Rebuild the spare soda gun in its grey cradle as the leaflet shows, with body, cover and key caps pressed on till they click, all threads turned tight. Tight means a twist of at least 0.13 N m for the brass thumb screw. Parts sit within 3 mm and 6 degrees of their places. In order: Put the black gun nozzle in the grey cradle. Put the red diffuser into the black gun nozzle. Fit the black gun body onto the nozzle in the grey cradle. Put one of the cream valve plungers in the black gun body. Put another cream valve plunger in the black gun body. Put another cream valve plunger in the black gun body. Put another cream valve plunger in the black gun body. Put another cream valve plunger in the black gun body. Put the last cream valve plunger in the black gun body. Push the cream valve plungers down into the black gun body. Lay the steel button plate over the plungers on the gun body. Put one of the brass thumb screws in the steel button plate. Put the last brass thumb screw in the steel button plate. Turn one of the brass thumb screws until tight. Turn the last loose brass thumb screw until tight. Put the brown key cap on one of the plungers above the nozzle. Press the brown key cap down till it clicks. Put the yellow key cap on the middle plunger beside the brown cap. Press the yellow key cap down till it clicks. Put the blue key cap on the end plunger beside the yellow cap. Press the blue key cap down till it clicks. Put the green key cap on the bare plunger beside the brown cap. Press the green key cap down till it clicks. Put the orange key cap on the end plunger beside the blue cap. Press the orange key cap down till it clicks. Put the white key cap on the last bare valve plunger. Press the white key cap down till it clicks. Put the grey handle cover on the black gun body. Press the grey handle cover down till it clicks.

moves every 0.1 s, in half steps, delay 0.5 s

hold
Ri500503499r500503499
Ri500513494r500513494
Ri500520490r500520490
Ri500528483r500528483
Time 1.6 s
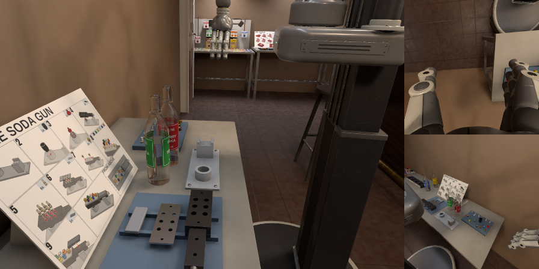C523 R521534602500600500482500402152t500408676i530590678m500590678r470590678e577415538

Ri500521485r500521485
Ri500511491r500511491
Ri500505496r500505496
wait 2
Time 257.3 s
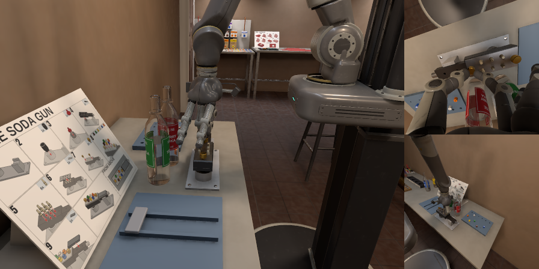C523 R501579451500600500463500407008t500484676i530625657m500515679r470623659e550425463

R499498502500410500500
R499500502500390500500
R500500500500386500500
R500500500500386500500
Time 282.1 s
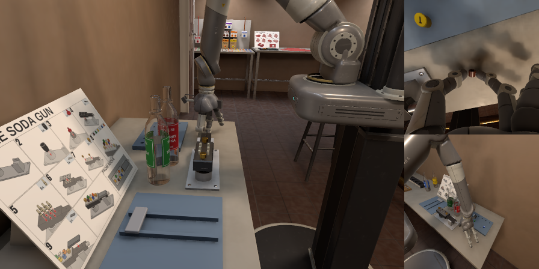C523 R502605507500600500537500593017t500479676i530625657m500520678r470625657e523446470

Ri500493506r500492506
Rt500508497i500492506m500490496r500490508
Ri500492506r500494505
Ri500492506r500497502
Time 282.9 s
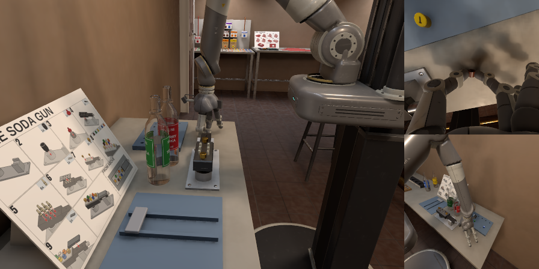C523 R502605507500600500537500593011t500482675i530618663m500516677r470614666e523446470

R500496500i500494503r500495503
R500492500i500495502r500495503
R502486501
R502480501i500496502r500498501
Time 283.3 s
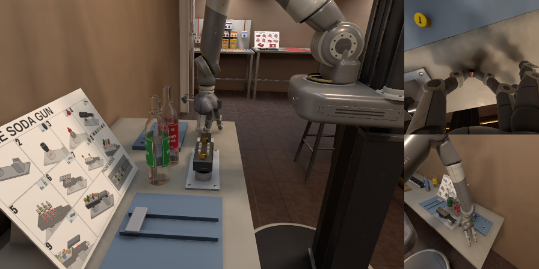C523 R502605507500600500537500593010t500482675i530607670m500516677r470608670e523446470

R499478502500496500500
R498482508501490498500
R498488514501482498500
R495494517500476500500i500499500r500499500
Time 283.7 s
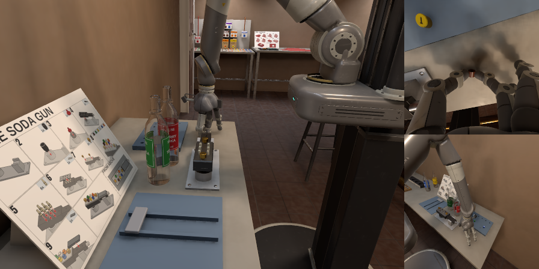C523 R502605507499600500537500593010t500482675i530600674m500516677r470603673e523446470

R495498517500470500500
R497500518500468500500r500498501
R497502518500468500500r500497501
R497502518500468500500
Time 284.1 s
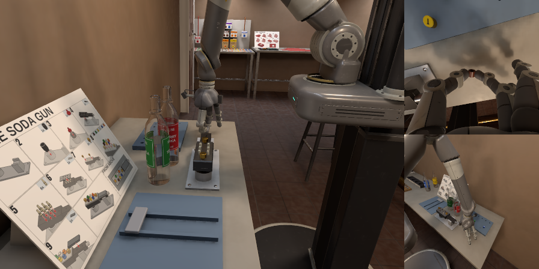C523 R502600508500600500533500594010t500482675i530596676m500516677r470600674e525443468

R497502518500468500500
R496502515500466500500r500498501
R497500518500466500500
R497500518500468500500
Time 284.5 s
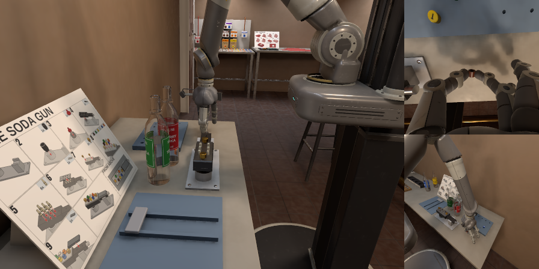C523 R501599512500600500512500599010t500482675i530594676m500516677r470599675e526443472

R495500517500468500500
R496500515500468500500
R498500516500468500500
R498500516500470500500
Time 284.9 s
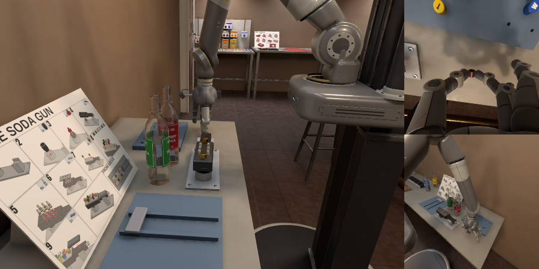C523 R500600515500600501490499599010t500482675i530594676m500516677r470596676e527443477

R497502518500476500500
R496504515500482500500
R496506513500488500500
R497508510500494500500
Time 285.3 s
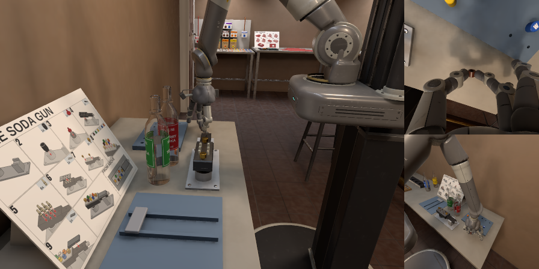C523 R499600519500600500464500593010t500482675i530594676m500516677r470595676e528444482

R500510506
R499514502
R501514498
R501514498
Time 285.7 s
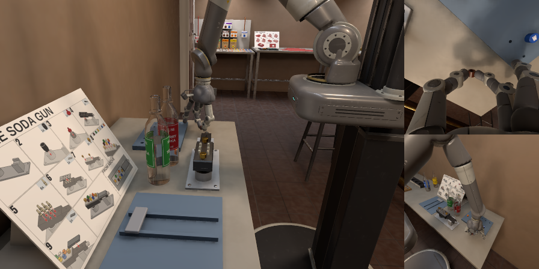C523 R499600523500600500444500583010t500482675i530594676m500516677r470595677e529445486

R500516500
R500514500
R500514500
hold
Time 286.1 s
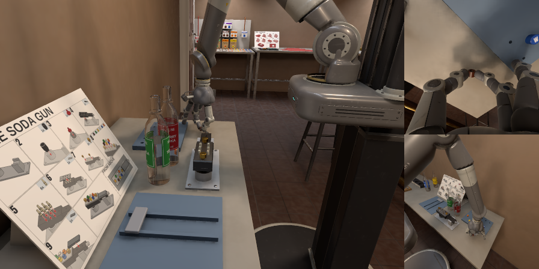C523 R498602525500600501442499581010t500482675i530595676m500516677r470595677e528446488

hold
hold
R499500502500500500500
hold
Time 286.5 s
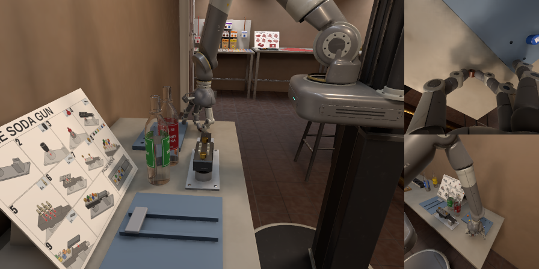C523 R498603524497600502442496581010t500482675i530596675m500516677r470595677e529446489

R498502499
R499502498
hold
hold
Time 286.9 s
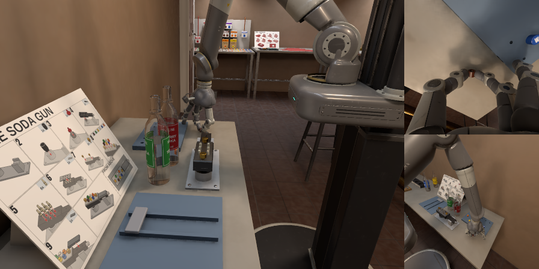C523 R498604524497600503442496581010t500482675i530596675m500516677r470595677e529446489

R500500500500500500500
hold
hold
hold
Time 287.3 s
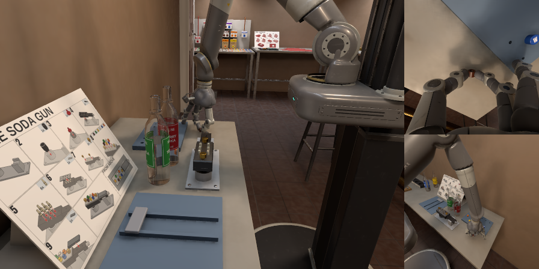C523 R498604525496600504442495581010t500482675i530596676m500516677r470595677e529446489

Rt500507498m500492498
Rt500503499i500499500m500496499
Rt500499500i500499500m500500499
Rt500498500i500500501m500501499
Rt500497500i500500501m500502500
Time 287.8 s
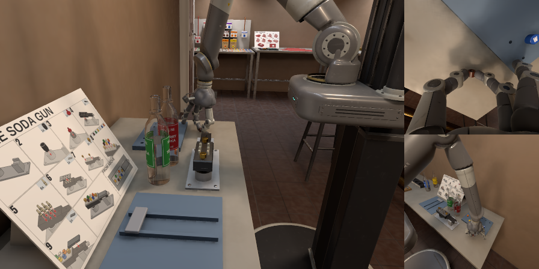C523 R498603525495600504442494581010t500482675i530596676m500516677r470595677e529446489

Rt500496500m500504500
Rt500493500i500506497m500506500r500511494
Ri500517489r500517491
Ri500521487m500504501r500520488
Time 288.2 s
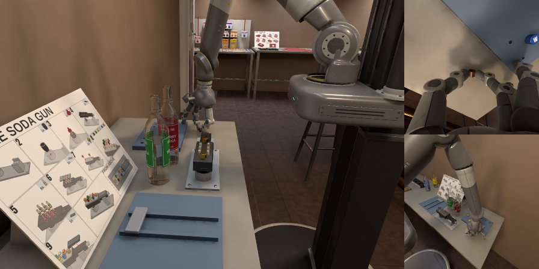C523 R498603525496600504442494581012t500482676i530596675m500517678r470595677e529446489

Ri500518488r500516489
Ri500513490r500513490
Rt500499500r500509493
Rr500506495
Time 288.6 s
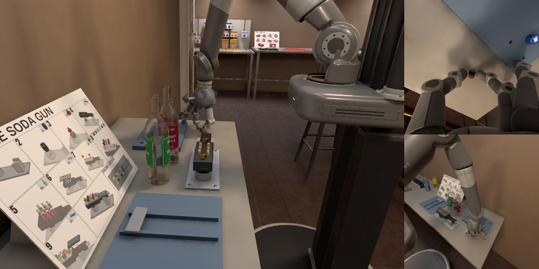C523 R498603525496600504442494581018t500478676i530597676m500520677r470595676e529446489

Ri500502498
hold
hold
hold
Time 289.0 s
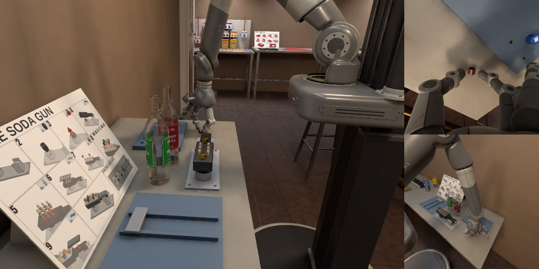C523 R498604525496600504442495581028t500474676i530619662m500525678r470617663e529446489

R502502499r500502498
R502496499
R501486498
R501484498497500503500
R502492501492502508500
R503498503488502513500
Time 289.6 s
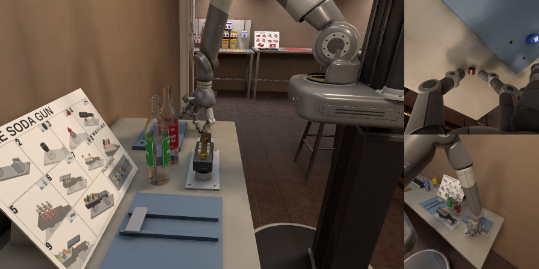C523 R498604525496600504442495581029t500473676i530624657m500525678r470623658e529446489

R503498503484502519500e558494576
R503496503481502522500e566500583
R503498503481502524500e572506584
R503498503480502526500e576512586
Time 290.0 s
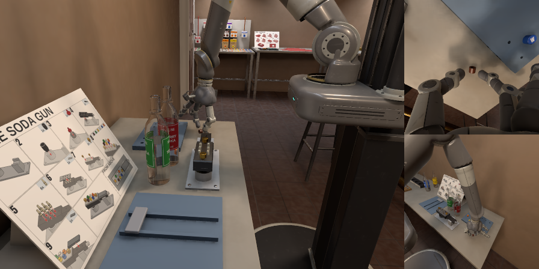C523 R498601524494600502442495581029t500473676i530624657m500525678r470623659e531444489

R503498503478504527500
R505498504478504527500e581526581
R505498504480502526500
R502498501483502522500
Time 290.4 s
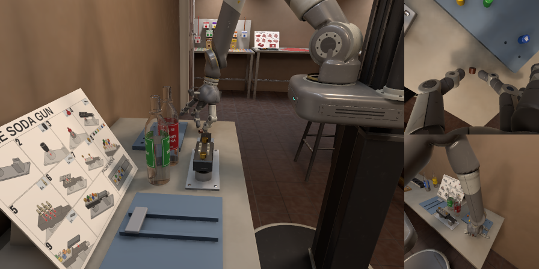C523 R499601524482598492444497583029t500473676i530624657m500525678r470623659e542443504

R501498502487502517500
R501500502490502512500
R500500500494502507500
R500500500497500503500
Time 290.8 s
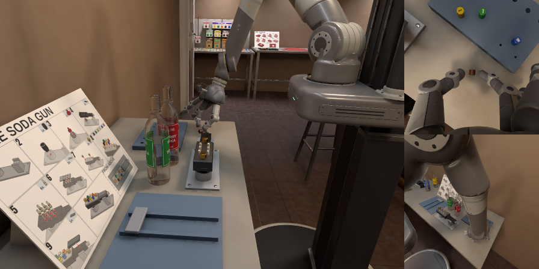C523 R499600525462590477446499584029t500473676i530624657m500525678r470623659e558447521

R501498498499500502500
R500500500
R500500500
hold
